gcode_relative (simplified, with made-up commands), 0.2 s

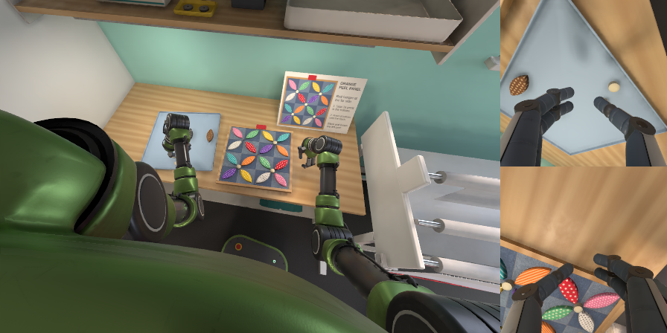R 611 -70 83, 0 0 -100, -74 -67 0, 29, tips 0 -24 145, 12 23 146, -12 23 147. L 441 526 91, 22 11 -97, -85 51 -14, 29, tips 0 24 145, 12 -22 146, -12 -22 146. Base. Camera 94 24 882, 43 16 -89, 35 -94 0

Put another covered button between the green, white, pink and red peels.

T1 G91 G1 X0.0 Y0.5 Z0.0 A0.0 B0.0 C0.0 S29.7
T2 G91 G1 X-20.3 Y21.3 Z-2.4 A-2.9 B6.4 C-6.8 S28.8
